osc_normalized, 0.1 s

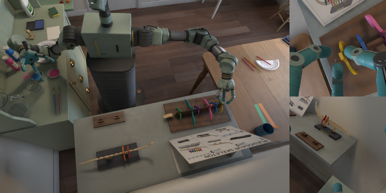R 266 -360 261, 74 67 -7, 65 -74 -18, 142, tips 0 -82 147, 71 41 147, -71 41 147. L 405 709 122, 64 11 -76, 17 -99 0, 25, tips 0 20 146, 17 -10 147, -18 -10 147. Base. Camera 796 158 1017, -43 6 -90, 3 100 5

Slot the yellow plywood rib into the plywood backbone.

[0.000, 0.000, 0.000, 0.000, 0.000, 0.000, -1.00, 0.000, 0.000, 0.000, 0.000, 0.000, 0.000, 0.000, 0.000, 0.000, 0.001, 0.003, -0.024, 0.000, 0.000, 0.000, 0.64, 0.000, 0.000, 0.000, 0.000, 0.000, 0.000, 0.000, 0.000, 0.000, 0.000, 0.000, 0.000]
